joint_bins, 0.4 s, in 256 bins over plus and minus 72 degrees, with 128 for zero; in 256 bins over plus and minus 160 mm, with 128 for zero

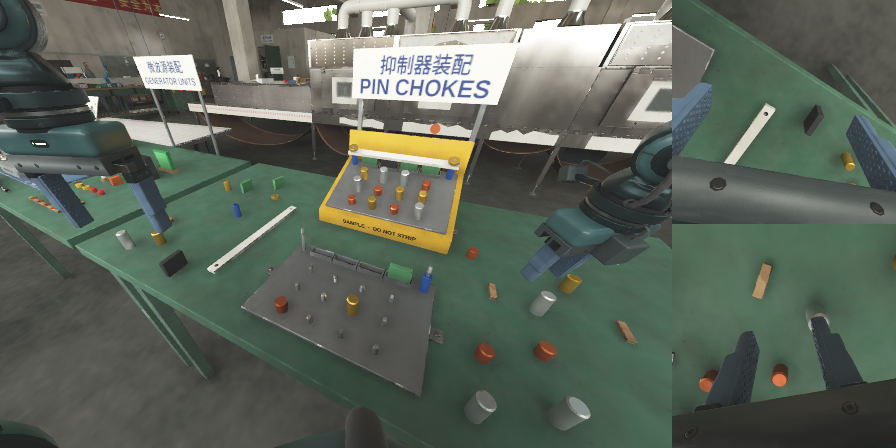R joints 136 68 -124 116 -76 84 30, 412 -308 954, 16 4 -99, 24 -97 0, 44. L joints 144 69 -112 112 119 -110 45, 340 327 1060, 0 0 -100, 0 100 0, 110. Torso joints 281. Base. Head 6 34. Camera 117 9 1227, 82 8 -57, 10 -99 0

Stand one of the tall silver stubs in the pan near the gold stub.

123 138 128 129 120 128 126 101 128 128 128 128 128 128 128 255 128 128 128 128 128 128
